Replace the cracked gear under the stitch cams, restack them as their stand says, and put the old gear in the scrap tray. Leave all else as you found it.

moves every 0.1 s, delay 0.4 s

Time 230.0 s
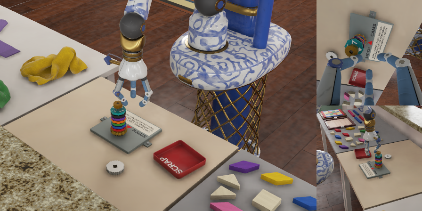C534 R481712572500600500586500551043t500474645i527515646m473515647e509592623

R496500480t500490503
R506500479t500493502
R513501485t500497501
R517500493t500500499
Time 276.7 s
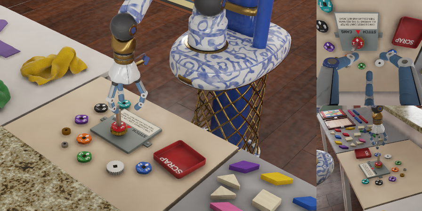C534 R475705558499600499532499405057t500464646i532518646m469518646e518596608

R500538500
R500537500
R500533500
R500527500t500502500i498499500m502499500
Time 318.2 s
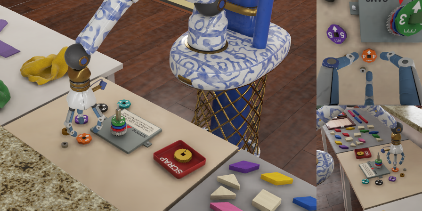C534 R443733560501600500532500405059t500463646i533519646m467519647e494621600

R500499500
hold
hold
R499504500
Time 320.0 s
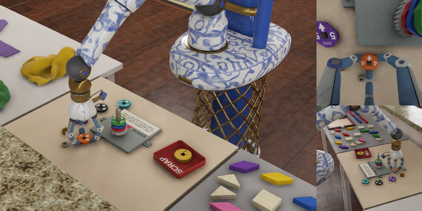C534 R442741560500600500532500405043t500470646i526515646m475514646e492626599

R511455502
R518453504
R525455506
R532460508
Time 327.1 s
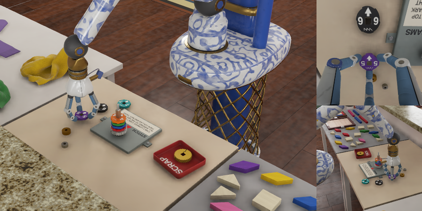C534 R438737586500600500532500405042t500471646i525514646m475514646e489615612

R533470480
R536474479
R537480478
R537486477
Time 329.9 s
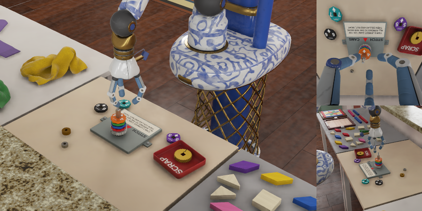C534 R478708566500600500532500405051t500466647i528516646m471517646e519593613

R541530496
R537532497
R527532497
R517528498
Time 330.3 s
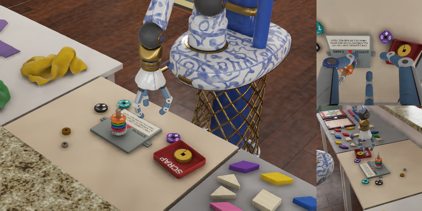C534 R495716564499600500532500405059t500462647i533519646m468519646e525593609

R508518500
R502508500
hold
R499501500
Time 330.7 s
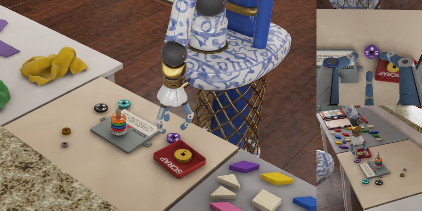C534 R512731562499600500532500405059t500462647i533519646m468519646e529598600

R500500500
hold
hold
hold
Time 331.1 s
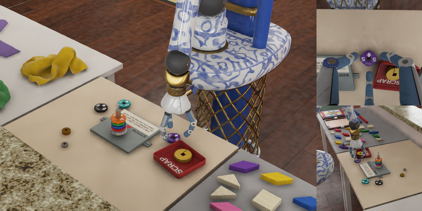C534 R514736562500600500532500405059t500462647i533519646m468519646e529601597

R499504500
R498508500t500502500i498499500m502499500
R499510500500501500500t500505499i495497499m505497499
R500509501t500502500i498499500m501499500
R500506501t500505500i496498500m504498500
R500504500i497498501m503498501
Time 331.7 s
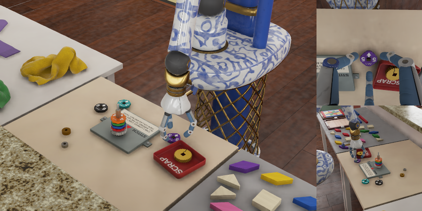C534 R514737562500600500532500405059t500462647i533519646m468519646e529601597

Rt500505500
Rt500504500i496498500m504498500
Rt500504499i495498499m504497499
Rt500509497i488493495m512493495
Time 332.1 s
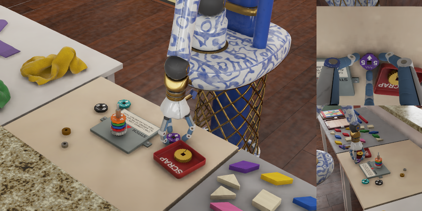C534 R514740562500600500532500405053t500466647i530517646m470517646e528604594

R500499500t500515494i481489491m519488491
R500494500t500516494i480488491m521488490
R499487500
R494476501i481490492
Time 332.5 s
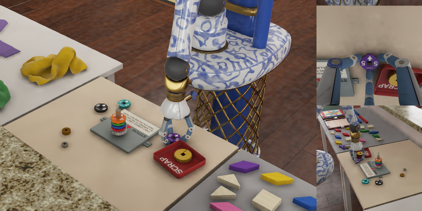C534 R514741562500600500532500405045t500470647i526515647m473516647e528604594

R487466502501499500500
R478462503
R469462503
R463466503500499500500
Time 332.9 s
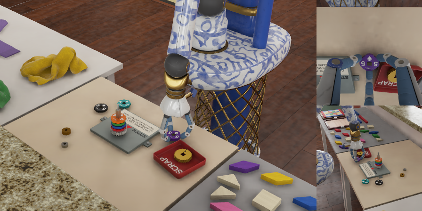C534 R514737562500600500532500405042t500472646i525514646m474515646e528603596

R460469504
R456472504500499500500e490495513
R455475505
R454479505500499500500
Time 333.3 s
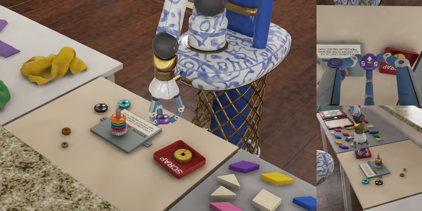C534 R503721563500600500533500405042t500472646i525514646m474515646e527594606

R454483505
R462493504
R474502502
R486505501
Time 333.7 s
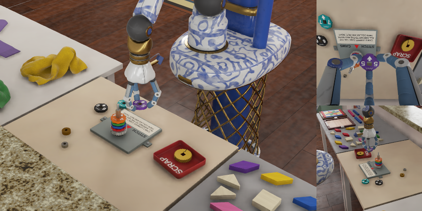C534 R487711565500600500534500406042t500472646i525514646m474515646e522592612

R495504500500499501500
hold
hold
hold
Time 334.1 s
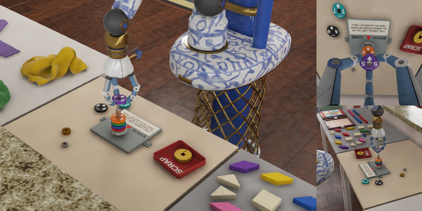C534 R470708567501600500534500406042t500472646i525514646m474515646e515594613

R501505501500501500500
R501511501
R500514500
R500514500
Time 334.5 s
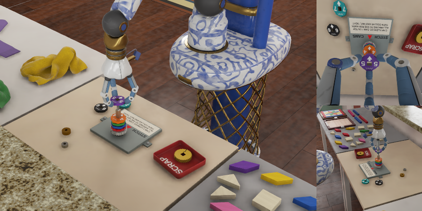C534 R470708567500600500535500406042t500472646i525514646m474515646e514595612

R500511500
R500510500t500512496i486493495m515491494
R500515500t500504499i495497499m505497499
R500521501t500499500i501500500m499500500
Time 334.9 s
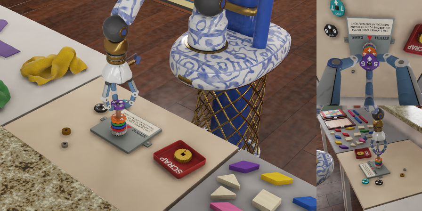C534 R470713567500600500535500406042t500472646i525514646m474515646e513596611

R500517501t500499500i501500500m499501500
R500508500t500498500i501501500m499501500
Rt500498500i501501500m498501500
Rt500495500i504502500m496502500
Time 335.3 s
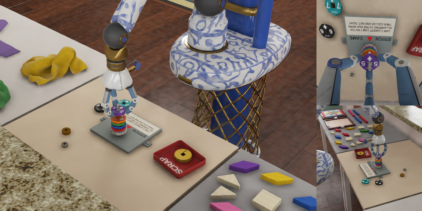C534 R470719567500600500535500406043t500471646i526514646m474515646e511599609

R500500500t500495500i504503500m496502500
Rt500496500
R500498500
R500489500t500498500i502501500m499501500
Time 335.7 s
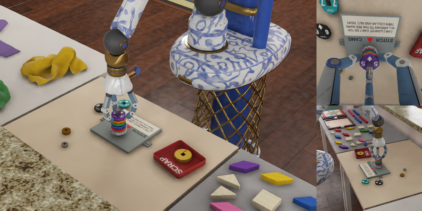C534 R470723567500600500535500406047t500469646i527515646m472516646e510601607

R500478500
R501470501m499500500
R499468502m499500500
R495477511
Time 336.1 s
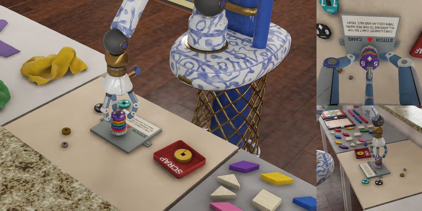C534 R470722567500600500535500406056t500464646i531518646m468518646e510601607

R489491523500501500500
R483506535
R479517543501501500500
R478525546
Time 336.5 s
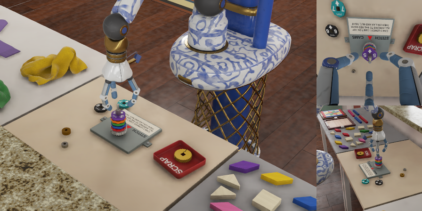C534 R470710567500600500535500406059t500463646i532519646m468519647e513596612

R478529546500501500500
R479533543500501500500
R482536539
R486536529
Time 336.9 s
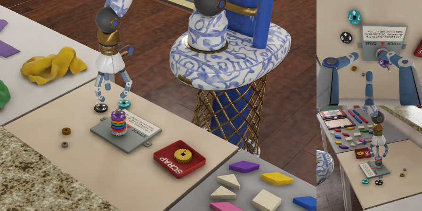C534 R462714583500600500533500406059t500463646i533519646m467519647e510594618

R491533519500501501500e480518496
R496521509e489512494
R499509503e496506496
R500503501e499502499
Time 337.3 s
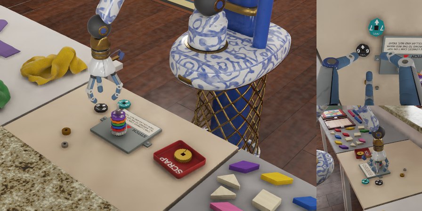C534 R454728600501600500533500405059t500463646i533519646m467519647e499599622

Re500501499
hold
hold
R500504499
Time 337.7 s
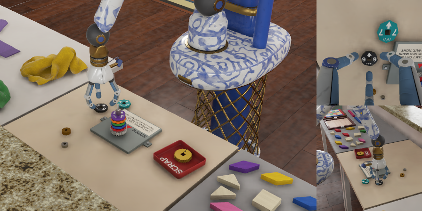C534 R453736604500600500532500405059t500463646i533519646m467519647e493604621

R499508499t500502500i498499500m502499500
R499510499t500504499i495497499m506497499
R500509500t500502500i498499500m502499500
R500506500t500504500i496498500m504498500
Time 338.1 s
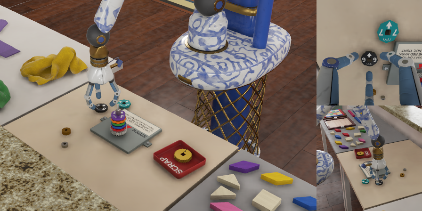C534 R453736604500600500532500405059t500463646i533519646m467519647e493604621

R500504500t500504501i497498501m503498501
Ri496498500m504498500
Rt500505500i496498500m504498500
Rt500504499i495497499m505497499
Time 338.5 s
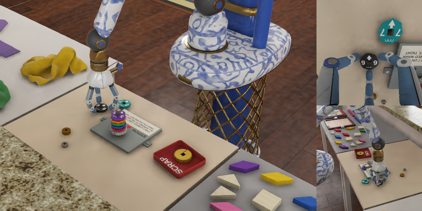C534 R453740604500600500532500405053t500465646i530517646m471517646e491607620

Rt500510496i487493495m512493495
R500499500t500515494i480489491m520488491
R500494500t500516494i479488490m521488490
R500487500i480489491
R501475497
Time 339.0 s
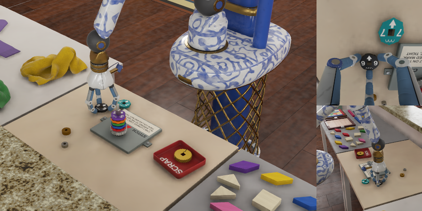C534 R453741604500600500532500405045t500470647i527515647m474516647e490607619

R504465492
R508459485
R511459478
R514463471
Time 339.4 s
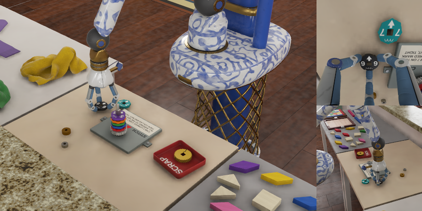C534 R453738604500600500532500405042t500471646i525514646m475515646e492606620

R516467466
R518471462500501499500
R519475460
R520481458
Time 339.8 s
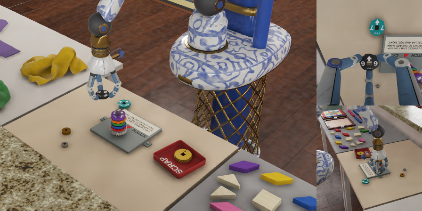C534 R455722598499600500532500405042t500471646i525514646m475515646e502597621

R520486459
R516496467
R512504476
R506507487
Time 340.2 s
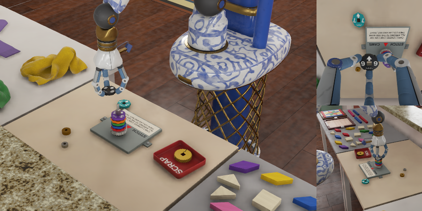C534 R462711584500600500531500405042t500471646i525514646m475515646e512593619

R502505496
hold
hold
hold
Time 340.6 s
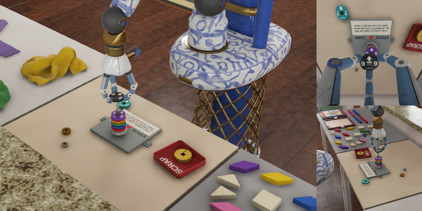C534 R469707569500600500531500405042t500471646i525514646m475515646e515594613

R499505500500501500500
R499510500
R500514500
R500514500
